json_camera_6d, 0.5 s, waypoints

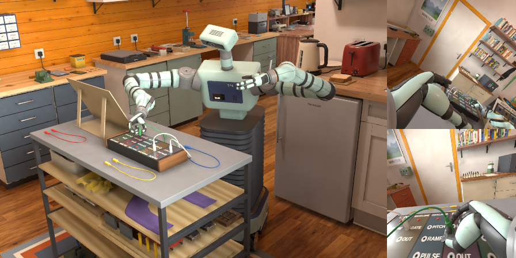R -238 22 1853, 42 79 -45, -87 21 -44, 2, tips 15 28 90, 16 47 91, 5 38 52. L 203 -202 1782, -90 6 43, 36 -46 81, 81, tips 13 10 103, 18 -89 104, 3 -89 105. Base. Camera 748, -4 -93 -35
{"right": {"position": [-0.238, 0.022, 1.853], "rotation": [0.255, -0.581, -0.773, -0.873, 0.205, -0.443], "gripper": 0.002, "thumb": [0.015, 0.028, 0.090], "index": [0.016, 0.047, 0.091], "middle": [0.005, 0.038, 0.052]}, "left": {"position": [0.203, -0.202, 1.782], "rotation": [-0.244, -0.887, -0.393, 0.355, -0.458, 0.815], "gripper": 0.081, "thumb": [0.013, 0.010, 0.103], "index": [0.018, -0.089, 0.104], "middle": [0.003, -0.089, 0.105]}, "base": [0.000, 0.000, 0.000]}

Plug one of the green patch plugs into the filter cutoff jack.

{"right": {"position": [-0.235, 0.034, 1.850], "rotation": [0.255, -0.581, -0.773, -0.873, 0.206, -0.442], "gripper": 0.000, "thumb": [0.016, 0.034, 0.088], "index": [0.017, 0.042, 0.088], "middle": [0.005, 0.037, 0.052]}, "left": {"position": [0.203, -0.202, 1.782], "rotation": [-0.243, -0.886, -0.394, 0.355, -0.459, 0.814], "gripper": 0.081, "thumb": [0.013, 0.010, 0.103], "index": [0.018, -0.089, 0.104], "middle": [0.003, -0.089, 0.105]}, "base": [0.000, 0.000, 0.000]}
